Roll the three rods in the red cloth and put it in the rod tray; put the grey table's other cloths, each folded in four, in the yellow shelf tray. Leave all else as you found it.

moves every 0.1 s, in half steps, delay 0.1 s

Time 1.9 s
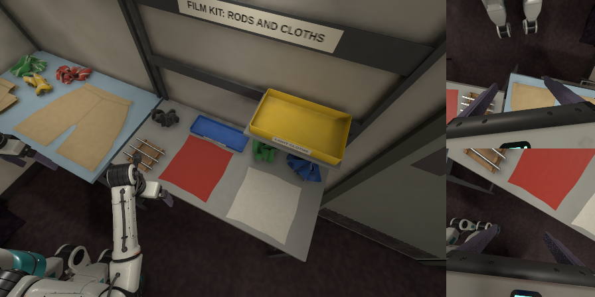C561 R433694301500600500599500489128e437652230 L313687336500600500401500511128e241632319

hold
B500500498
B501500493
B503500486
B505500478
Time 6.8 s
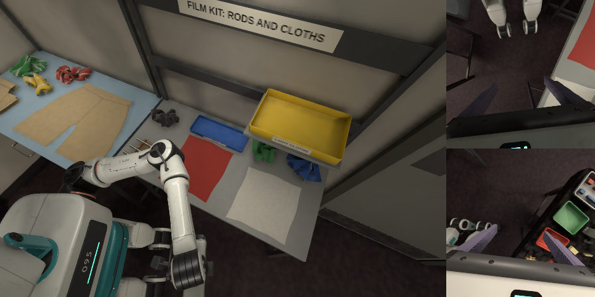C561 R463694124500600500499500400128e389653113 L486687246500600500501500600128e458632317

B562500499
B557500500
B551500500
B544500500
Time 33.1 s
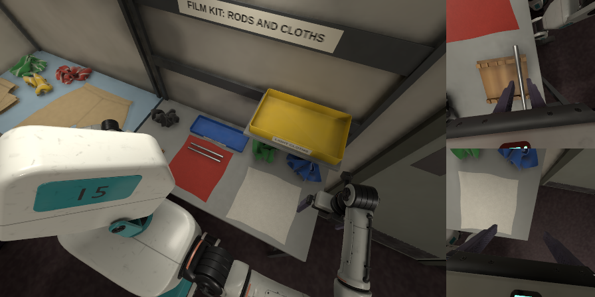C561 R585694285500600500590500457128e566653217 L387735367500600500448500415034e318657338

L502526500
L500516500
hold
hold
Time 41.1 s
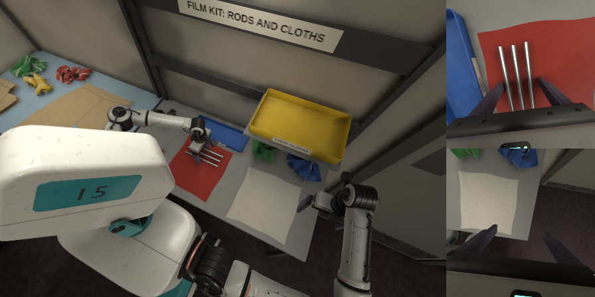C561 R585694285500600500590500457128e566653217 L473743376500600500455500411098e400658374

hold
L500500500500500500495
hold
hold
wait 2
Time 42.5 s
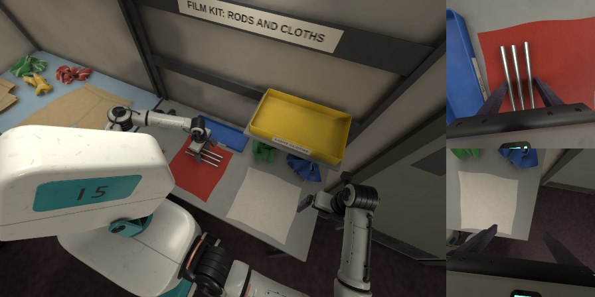C561 R585694285500600500590500457128e566652217 L473743376500600500455500411078e400658374

hold
L500500500500500500495
hold
L500500500500500500495
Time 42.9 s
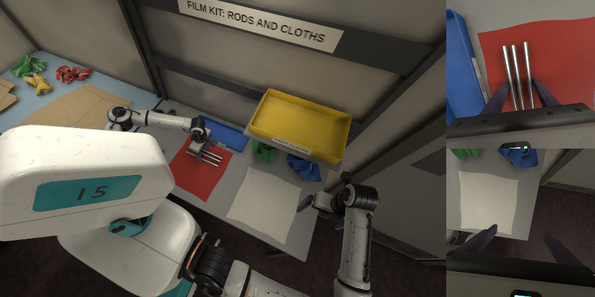C561 R585694285500600500590500457128e566652217 L473743376500600500455500411068e400658374

hold
L500500500500500500494
hold
L500500500500500500495
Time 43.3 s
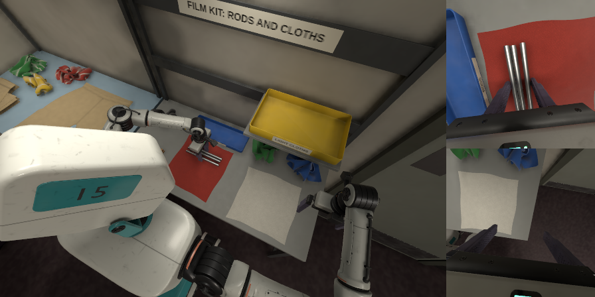C561 R585694285500600500590500457128e566652217 L473743376500600500455500411057e400658374

hold
L500500500500500500495
hold
hold
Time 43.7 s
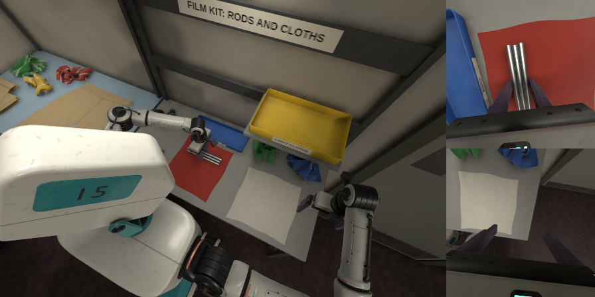C561 R585694285500600500590500457128e566652217 L473743376500600500455500411047e400658374

hold
R469506518500492500500 L500500500500500500509
R438510537500484500491 L500498500
R427514545500476500500e508486521 L500496500
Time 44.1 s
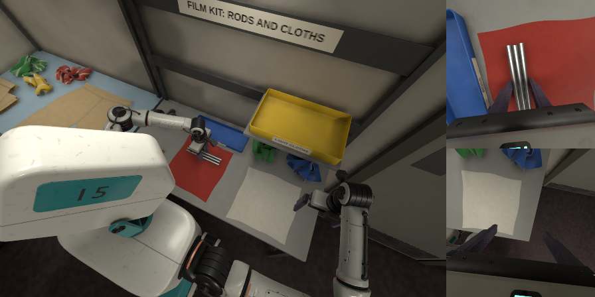C561 R581695288500600500592500460128e566652218 L473743376500600500455500411047e400658374

R430516547500472500481e507482527 L500490500
R430522549500470502500 L502482500
R433518550500472502489 L500476502
R435520552500472502500 L500474500
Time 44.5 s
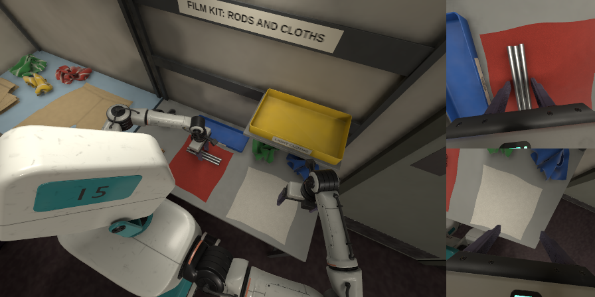C561 R566699298500600499598499480100e567647223 L473740376500600500455500411056e399657374

R437520553502472502491 L500474500
R439520553502470502500 L500476500
R439520553502470502493e499464557 L500478502500500500497
R442520554500470502500 L499484504
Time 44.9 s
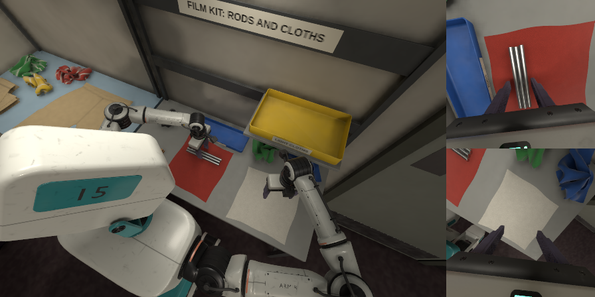C561 R552703309500600499600500502083e568639235 L473735376500600500455500411056e399654374

R444520556500468500492 L497488505500500500494
R445520560502466500500 L495490507
R445518562502466502492 L494490511500500500490
R447516564502466502500e483482577 L491490516
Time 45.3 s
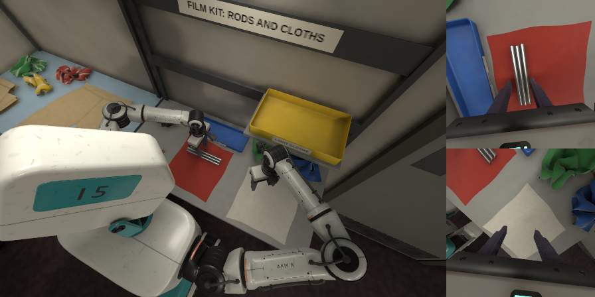C561 R540707322501600499596500526067e567632251 L472732378500600500454500411046e398653374

R448518565502466502493e477484578 L489490516500500500497
R450518567502466502500e475492578 L487492519
R450518567502466500492e473500579 L486492521500500500497
R452518567502466500500e469504578 L487492525
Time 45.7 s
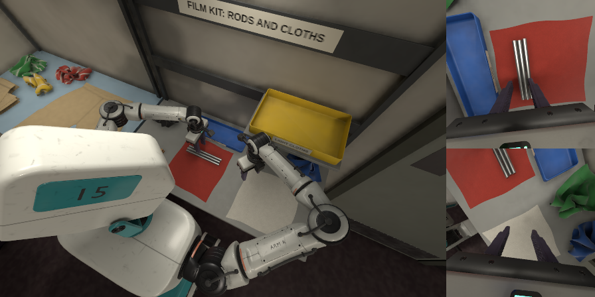C561 R528711336500600499586500550052e562629269 L470730382500600500455500411040e396652374

R453520569502466502493e466508574 L485492525500500500497
R456520568502466502500 L485494527
R456520566502466500492 L485494527500500500496
R500502500496500499500 L504502491
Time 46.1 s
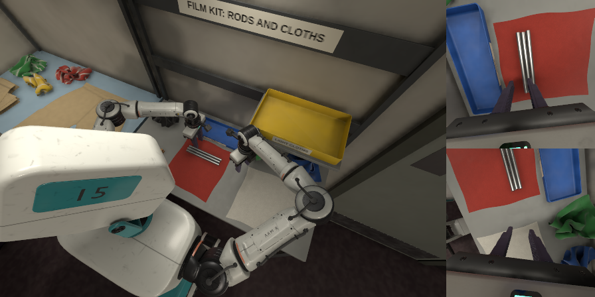C561 R522714346499600501577500564038e557630281 L467729387500600500454500411033e393652375

R500502498496500499508
hold
hold
hold
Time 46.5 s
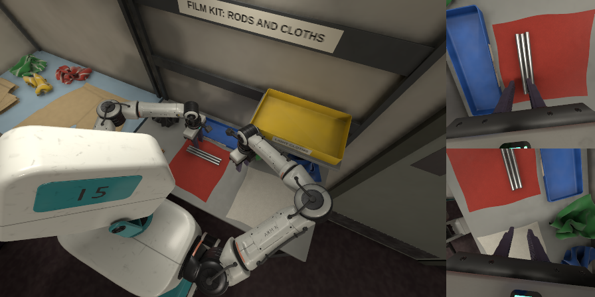C561 R522714346500600500577500564037e557630282 L467729386500600500454500411033e393652375

R491500473498500498493 L524504506
R482502449 L545506511500498500497
R480504443500500500500 L547506513
R482504449500498502500 L537508511
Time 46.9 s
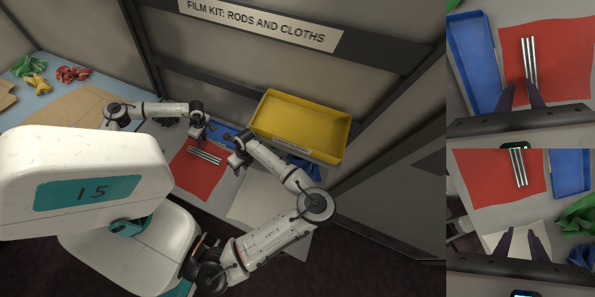C561 R519715339501600499577500564037e558630279 L474730387500600500455500411033e399653374

R484504458500488500500 L527508511
R485502464500478500500e505494483 L518506511
R487502468498474500500 L514506507
R490502469498474500500 L511508506
